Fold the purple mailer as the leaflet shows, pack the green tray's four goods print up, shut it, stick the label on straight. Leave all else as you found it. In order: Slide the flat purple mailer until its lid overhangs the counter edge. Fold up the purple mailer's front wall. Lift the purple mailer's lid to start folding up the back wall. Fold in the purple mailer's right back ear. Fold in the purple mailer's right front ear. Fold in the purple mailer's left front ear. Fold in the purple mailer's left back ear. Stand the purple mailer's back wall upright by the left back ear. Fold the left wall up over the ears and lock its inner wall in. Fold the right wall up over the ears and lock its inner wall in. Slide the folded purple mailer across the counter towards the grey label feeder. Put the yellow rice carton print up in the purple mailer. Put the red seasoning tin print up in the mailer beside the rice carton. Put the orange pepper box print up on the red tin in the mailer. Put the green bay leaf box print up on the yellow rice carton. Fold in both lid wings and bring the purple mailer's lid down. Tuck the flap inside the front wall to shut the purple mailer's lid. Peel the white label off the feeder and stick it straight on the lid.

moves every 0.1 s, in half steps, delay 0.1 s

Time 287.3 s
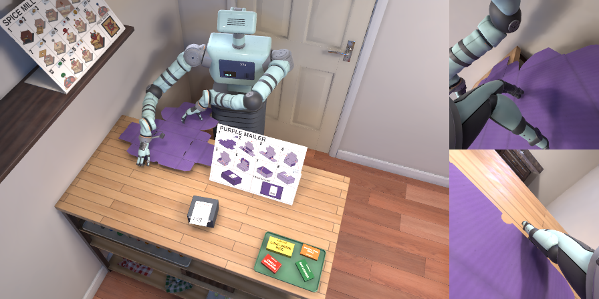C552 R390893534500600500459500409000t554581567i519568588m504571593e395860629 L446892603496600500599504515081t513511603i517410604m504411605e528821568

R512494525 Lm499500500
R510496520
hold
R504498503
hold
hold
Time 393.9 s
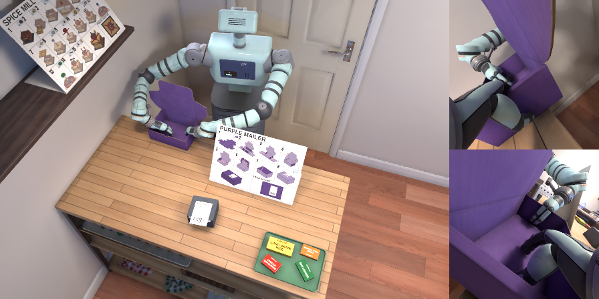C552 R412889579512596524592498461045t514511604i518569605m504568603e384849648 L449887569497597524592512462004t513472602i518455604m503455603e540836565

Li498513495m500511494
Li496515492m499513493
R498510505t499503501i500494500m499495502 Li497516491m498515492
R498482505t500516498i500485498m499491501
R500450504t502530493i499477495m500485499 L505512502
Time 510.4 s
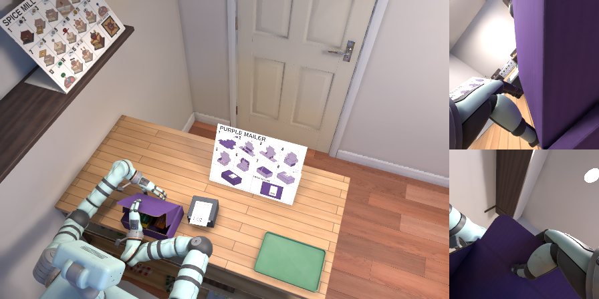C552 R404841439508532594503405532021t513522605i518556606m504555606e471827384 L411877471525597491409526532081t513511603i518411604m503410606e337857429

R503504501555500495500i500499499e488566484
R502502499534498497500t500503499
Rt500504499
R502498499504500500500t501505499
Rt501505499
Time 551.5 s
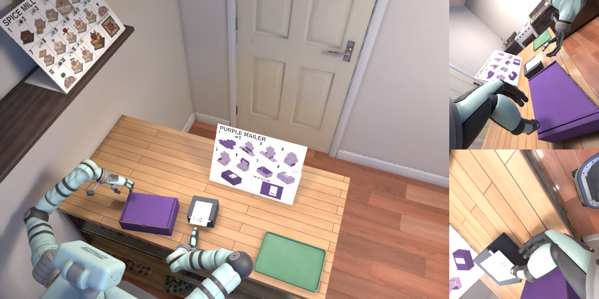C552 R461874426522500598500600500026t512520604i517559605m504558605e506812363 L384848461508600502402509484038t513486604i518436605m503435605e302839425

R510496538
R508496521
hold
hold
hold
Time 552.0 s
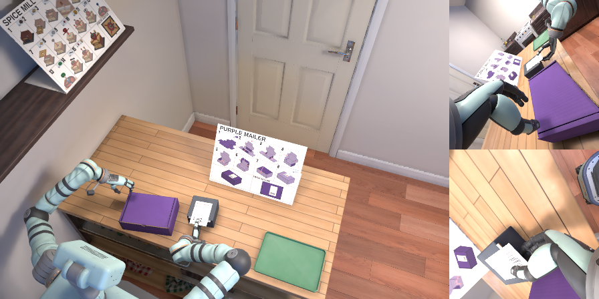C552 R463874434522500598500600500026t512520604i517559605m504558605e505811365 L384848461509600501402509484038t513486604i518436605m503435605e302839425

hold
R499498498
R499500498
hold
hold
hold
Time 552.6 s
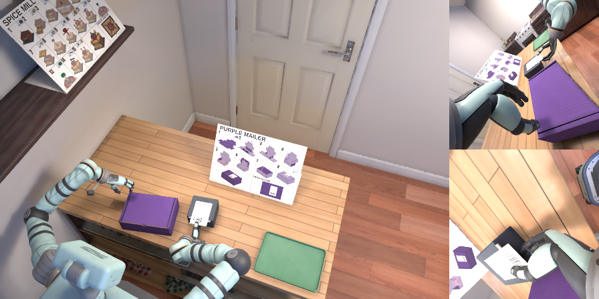C552 R463874434522500598500600500026t512520604i517559605m504558605e505811365 L384848461509600501402509484038t513486604i518436605m503435605e302839425

Rt500506500i500496500m500496500
hold
Rm500496500
Rt500504500i500496500m500496500
Rt500504500i500496500m500496500
Rt500504500i500496500m500495500
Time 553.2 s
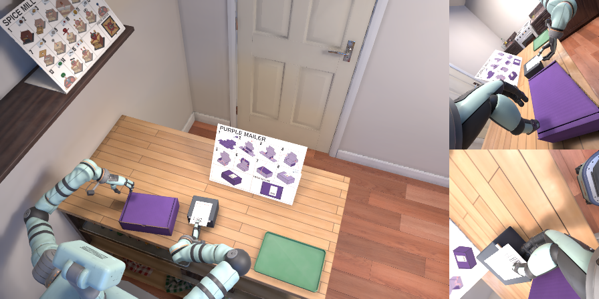C552 R463874434522500598500600500015t513526604i517555605m504554605e505811365 L384848461509600501402509484038t513486604i518436605m503435605e302839425

Rt500504500i500496500m500495500
Rt500504500i500496500m500495500
Rt500504500i500496500m500495500
Rt500504500i500496500m500495500
Rt500505500i500496500m500495500
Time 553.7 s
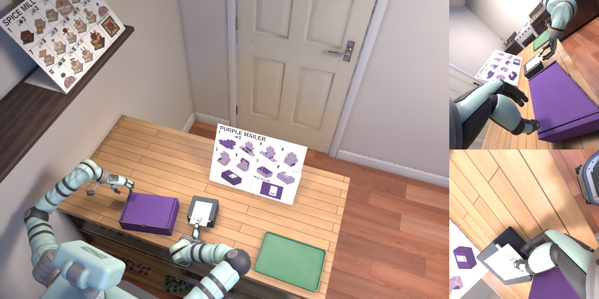C552 R463874434522500598500600500003t513532605i517548605m504546605e505811365 L384848461509600501402509484038t513486604i518436605m503435605e302839425

Ri500495500
Rt500502499i500497500m500499499
Rt501507497i500498498m500498498
Rt501512495i500495497m500496497
Rt501514494i499493496m500495497
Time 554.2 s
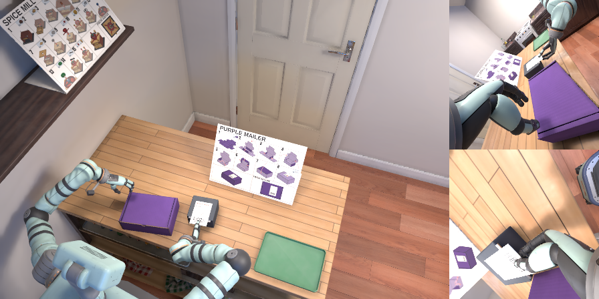C552 R463874434522500598500600500000t513534604i518544605m504544605e505811365 L384848461509600501402509484038t513486604i518436605m503435605e302839425

Rt501513495
hold
hold
Ri500494498
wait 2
R500492496
R500480496
R501468497
R500460496
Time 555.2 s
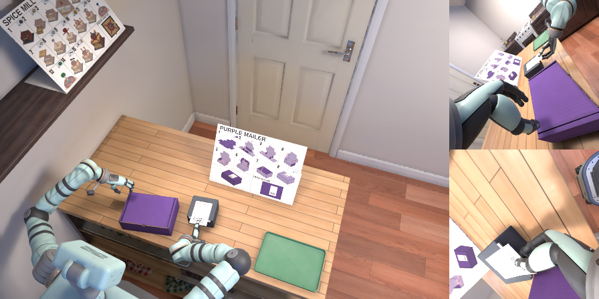C552 R463873434522500598500600500000t513536604i517544605m503544605e505810364 L384848461509600501402509484038t513486604i518436605m503435605e302839425

R488452499498500501500e492460502
R468446503496498500500e479452512
R443450506494498501500e462456528
R422462509490498503500
R410472511488498504500
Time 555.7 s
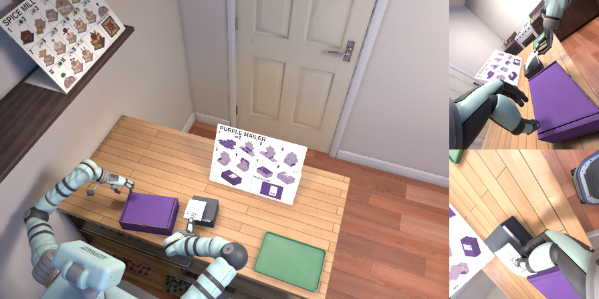C552 R456861435521503598499600497000t513535604i517544605m503544605e501799367 L384848461508600501402509484038t513486604i518436605m503435605e302839424

R409480509487498502500
R411488508489498501500
R415496509490496503500
R421502508490496503500
R423508507490498503500
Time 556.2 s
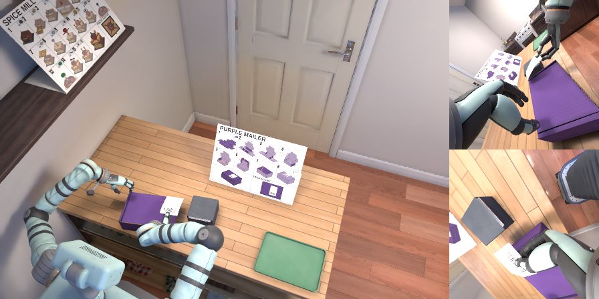C552 R433857438519513597498599487000t513535604i517544605m503544605e481794379 L384848461508600501402509484038t513486604i518436605m503435605e302839425

R423510507490498503500
R423510507490496503500
R442508504493498504500
R475502499
R496498497
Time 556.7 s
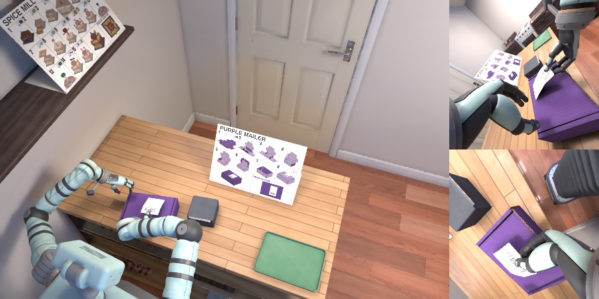C552 R411860441517523596496597477000t513535604i517544605m503544605e464797385 L384848461508600501402509484038t513486604i518436605m503435605e302839425

R503496496500498500500
hold
hold
R501502497 L538506495499510503500
R502506499 L577516493501518506500
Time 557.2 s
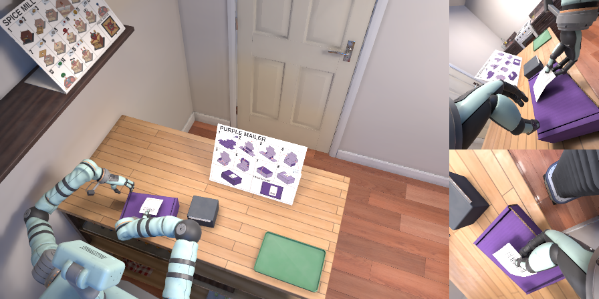C552 R410861441516524596496597476000t513535604i517544605m503544605e463797385 L384848461509600501402509484038t513486604i518436605m503435605e302839425

R505508502 L593520494501522506500e587518540
R506508499 L593520494499522507500e591518535
R504508498t500512495i500493497 L590518493501522506500e590510529
R502506499 L581520493503520505500e586508520
L548534494502512504500e551520504
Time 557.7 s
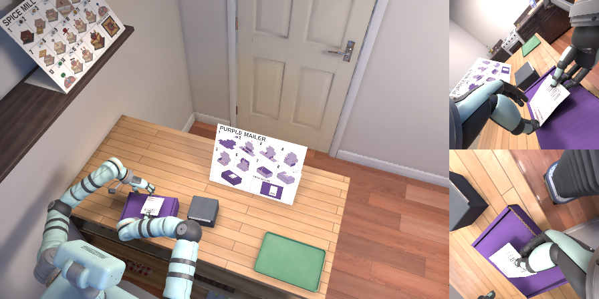C552 R410864441516524596496597476000t513535604i517544605m503544605e463799386 L408854460502600499400502504038t513486604i518436605m503435605e325842435

L515548495e516534492
R498498496 L501548497e502536486
L499540498
L501530497
L503522496
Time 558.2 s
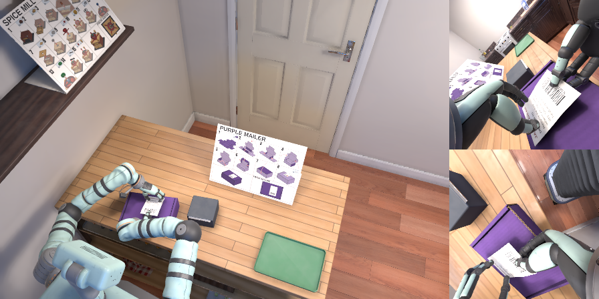C552 R410864441516524596496597476000t513535604i517544605m503544605e463799386 L414865460500600500400500510038t513486604i518436605m503435605e331849433

L501512497
hold
R501496497
hold
hold
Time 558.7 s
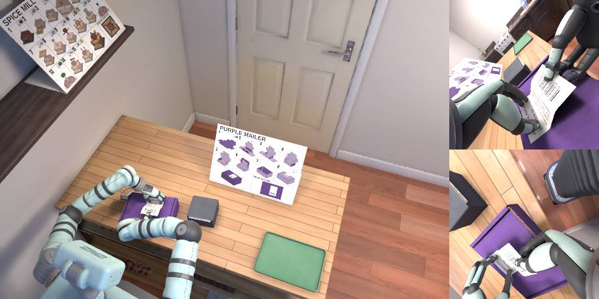C552 R410864441516524596496597476000t512535604i517544605m503544605e463800386 L414870460500600500400500510038t513486604i518436605m503435605e331851432

hold
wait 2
R501496497
Lt499501501
hold
hold
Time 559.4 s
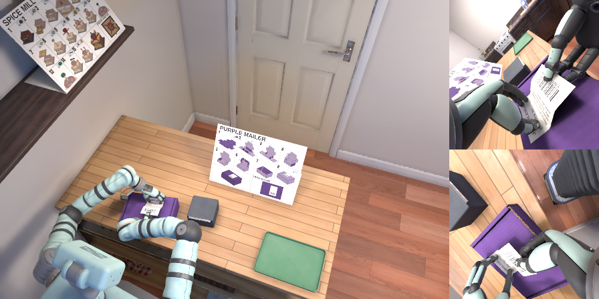C552 R410864442516524596496597476000t512535604i517544605m503544605e463799386 L414870460500600500400500510038t513486604i518436605m503435605e331851432

L501500497
L501506497
L501510497t499501500
L501510497
hold
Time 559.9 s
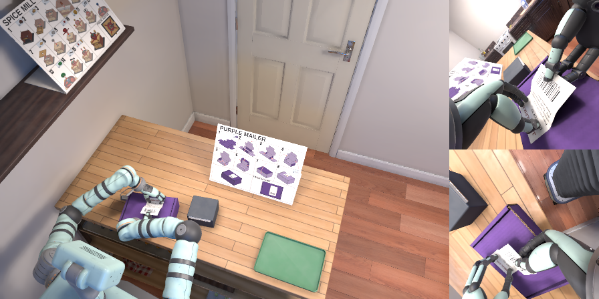C552 R410864441516524596496597476000t512535604i517544605m503544605e463800386 L414870460500600500400500510037t513486605i518436605m503436605e331851432

L499512498
Lt500501500
Lm500499501
hold
hold
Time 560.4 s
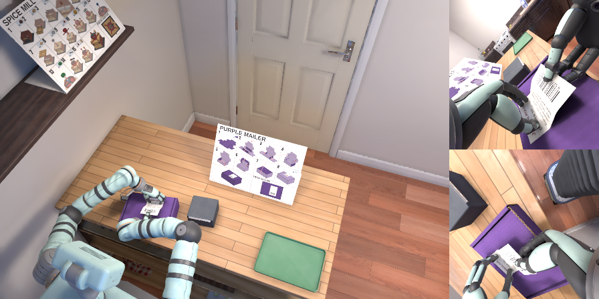C552 R410864441516524596496597476000t512535604i517544605m503544605e463800386 L414870460500600500400500510038t512486604i518436605m503436605e331851432

Rt500506498i500497499m500497499
Rt499500500i500499500m500499500
Rt500499500i500501500m500501500
Rt500499500i500502500m500502500
Rt500498500i500503500m500503500
R502496499t500497500i500504500m500503500
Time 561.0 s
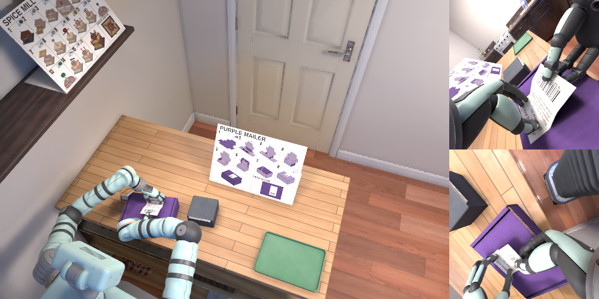C552 R410864441516524596496597476000t512533604i518545605m503546605e463800386 L414870460500600500400500510038t512486604i518436605m503436605e331851432

Rt500491500i500511500m500509500
Rt501488500i500516500m500511500
Ri500516500 Lt501502500
Ri500513500m501505500 Lm500499502
Ri500501500m501504500
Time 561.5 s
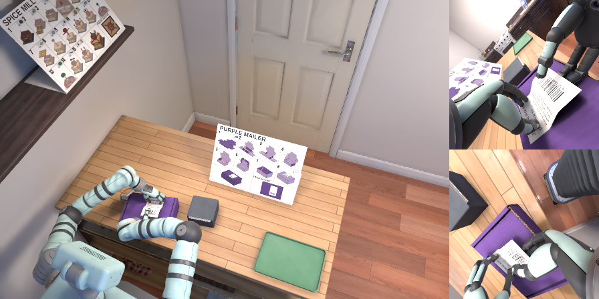C552 R410864441516524596496597476025t513522604i518562605m503556605e463799386 L414870460500600500400500510038t512486604i518436605m503436605e331851432

Ri500496501m501504500
Ri500494501m501504500 L499514498
Rm501505500 Lt501501500m501498501
Rm500505501
hold
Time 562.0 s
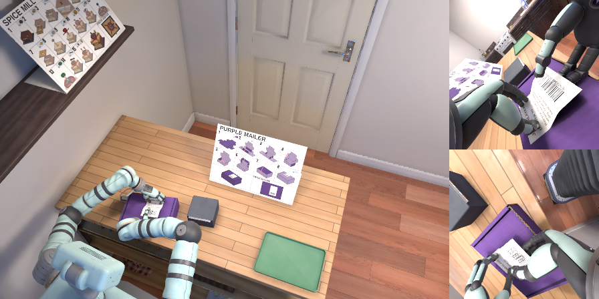C552 R410864441516524596496597476025t513520604i517559606m504558605e463799386 L414870460501600501400501510038t512486604i518436605m503436605e331851432

R502502490 Lm500498502
R498502479 Lt501501501
R497502470 Lm500497502
R496502464
R498498456
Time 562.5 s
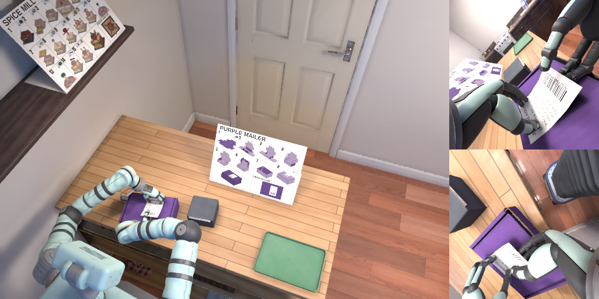C552 R410863438516524596496597477024t513520604i517559606m503555605e463798386 L414870460501600501400501510038t513486604i518436605m504436605e331851432

R503488456m500506501 L499512498
R519478457m500501500
R541468462m500498500
R562466467m500497499
R575466476 Lm500497502
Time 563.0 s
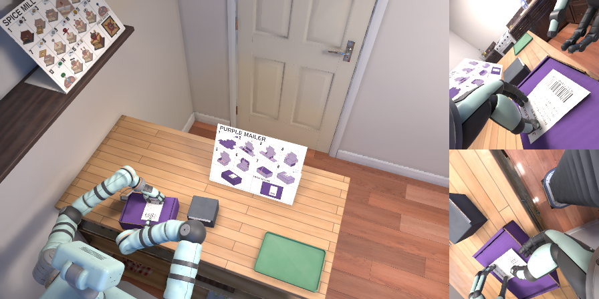C552 R416859426516524596496597477027t513520604i517559606m503561606e468792383 L414870460501600501400501510037t513486605i518436605m504436605e331851432

R582468482m500498500
R583470483m500499500
R563476487
R530488494 Lm500496501
R506496499
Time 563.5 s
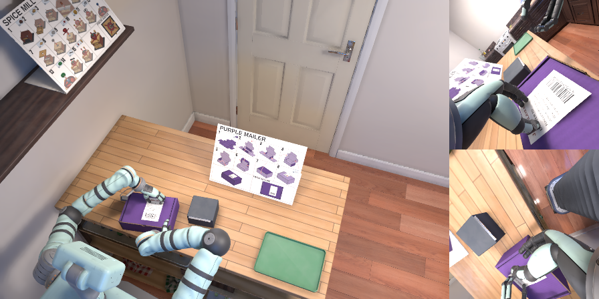C552 R434852422516524596496597476026t513520604i517559606m504559605e488785372 L414870460501600501400501510038t513486605i518436605m504436605e331851432

Lm500495501
hold
hold
hold
R501498502 Lm500495502
hold
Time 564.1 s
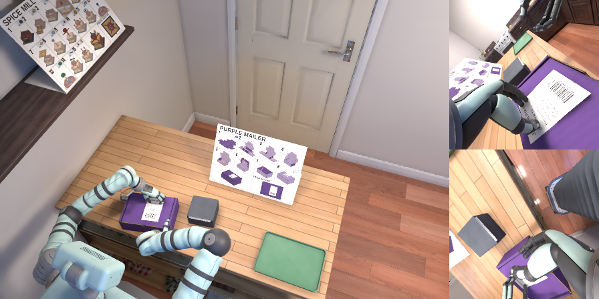C552 R435851422516524596496597476026t513520604i517559606m504559605e488785371 L414870460500600501400500510038t513486605i518436605m504436605e331851432

R500500500
hold
hold
L499496485
L496482469
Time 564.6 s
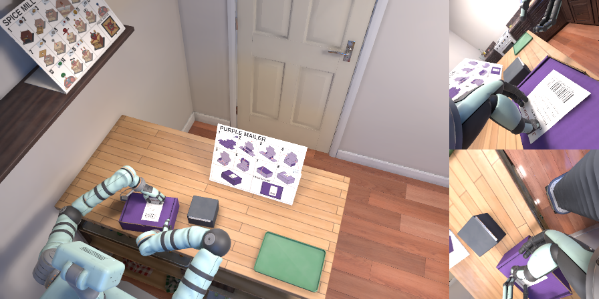C552 R435852422516524596496597476026t513520604i517559606m504559605e488785371 L414870459500600500400500510038t513486605i518436605m503435605e331851432

L493486454498500501500m500498501
L491500451t499499500m500503499
L494514465m500504498
L500520487
R502498499 L501514497
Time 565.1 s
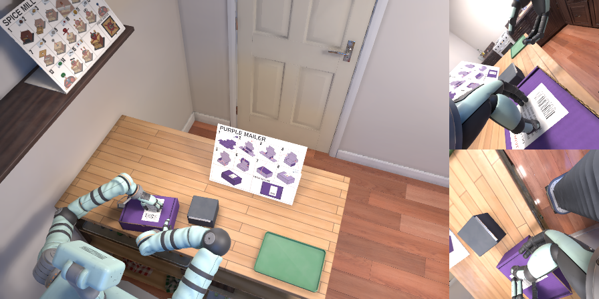C552 R435852422516524596496597476026t513520604i517559606m504559605e488785371 L412870450500600500400500510039t513486605i518436605m503434605e326852430

L500510500m500501500
L500494496t501499500
L498480487m500501501
L495478467
L490488449e486506494
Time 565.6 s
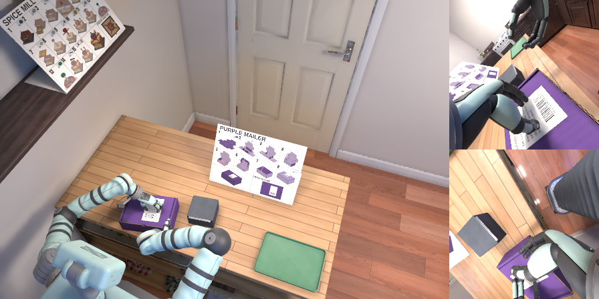C552 R435852423516524596496597476026t513520604i517559606m504559605e488785371 L412869449500600500400500510038t512486605i518436605m503435605e325851431

L492502457
L497512477
L500518491
L501520497
L501512497
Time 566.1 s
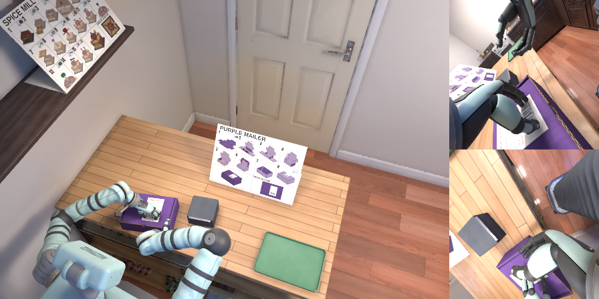C552 R435852422516524596496597476026t513520604i517559606m504559605e488785371 L410870441500600500400500510038t513486605i518436605m503436605e322853429

hold
Lm501499501
Lm501498501
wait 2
Rt500494500i500505500m500505500 L495480503500498500500
Rt500491500i500509500m500509500 L486452512499496498500
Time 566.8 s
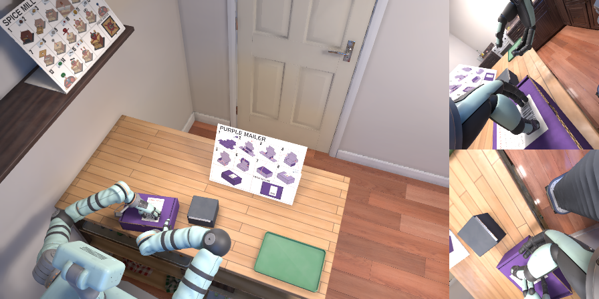C552 R435852422516524596496597476026t513520604i517559606m504559605e488786371 L411871441500600500400500510038t513486605i518436605m503436605e322853429

L463440529500490496500
L437446544499484494500m500501500e452472493
L425452552499480494500e446478485
L425456555499480494500e446476482
L425458557501480493500e451474482
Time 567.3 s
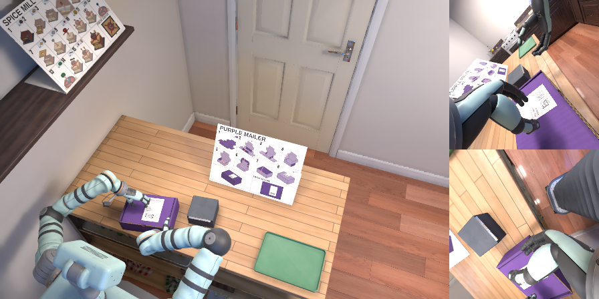C552 R435852422516524596496597476043t513512604i518567606m503567605e488785371 L398858451504600500400504498038t513486605i518436605m504435606e312845428

L433460553502482495500e461476484
L461474530501488497500
L488490508
hold
L503498496
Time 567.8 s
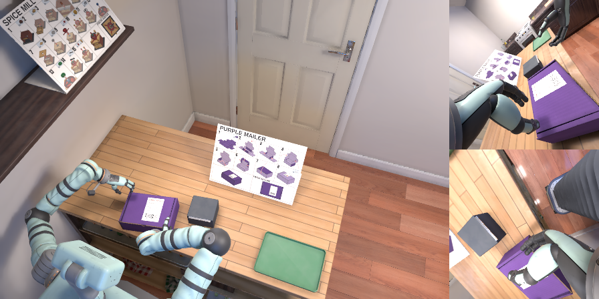C552 R435852422516524596496597476044t513511604i518567606m503568605e489785371 L384850462509600501402509485038t513486605i518436605m504435606e303840424

hold
hold
hold
R499496494
hold
hold
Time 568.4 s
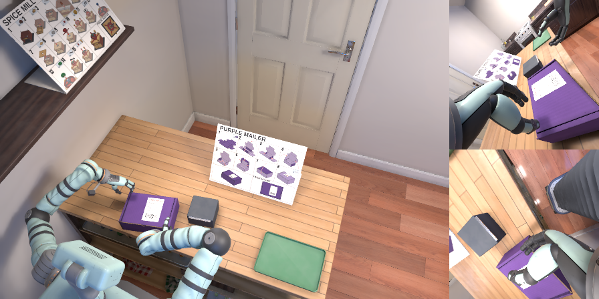C552 R435852422516524596496597476044t513511604i518567606m503568605e488785371 L384850462509600501402509485038t513486605i518436605m504435606e303840424

hold
R507478492t500495500i500505500m500505500 L503478501t500506500i500494501m500495500
R515460486t500489500i500511500m500511500 L502458504t500511500i500489501m500489500
R518454482t500487500i500512500m500512500 L502452504t500515500i500485500m500485500
R518452482 L504452503
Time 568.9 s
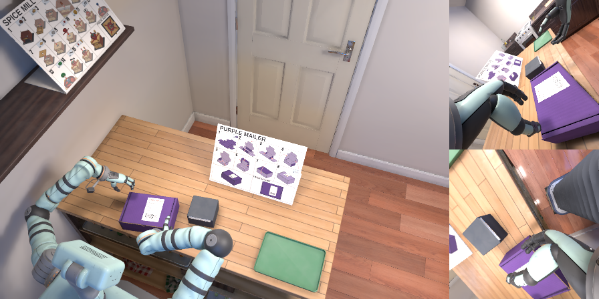C552 R437846420516524596496597476057t513505605i518575606m503575605e490782369 L385845463509600501402509485052t513493605i518428606m504428606e303837426

R518452482 L502452504
R517456485 L500456504
R509472491 L501472502
L502488499
hold
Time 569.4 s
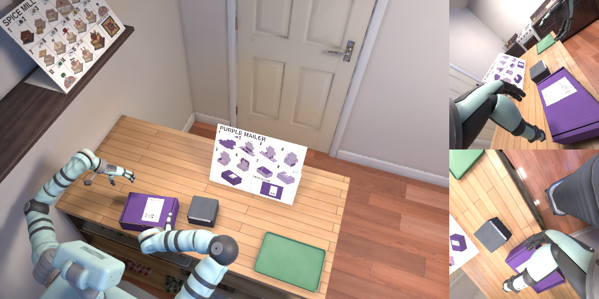C552 R440837417516524596496597476070t513498604i518580606m503580605e494775360 L385835464509600501402509485069t513502605i518420605m504420606e305830429

hold
hold
hold
hold
hold
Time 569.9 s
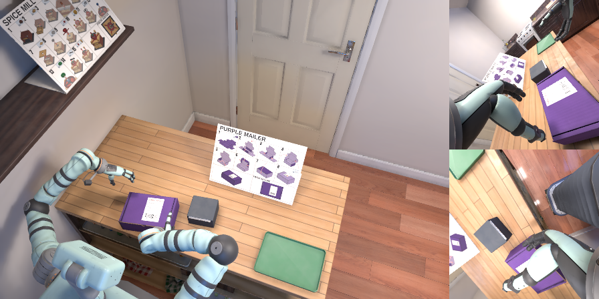C552 R440837417516524596496597476070t513498604i518580606m503580605e494775360 L385835464509600501402509485069t513502605i518420605m504420606e305830429

hold
hold
hold
hold
hold
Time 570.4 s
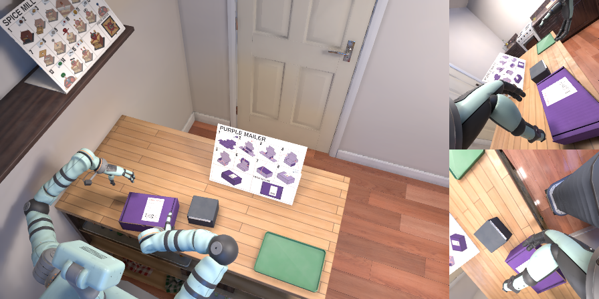C552 R440837417516524596496597476070t513498604i518580606m503580605e494775360 L385835464509600501402509485069t513502605i518420605m504420606e305830429

done
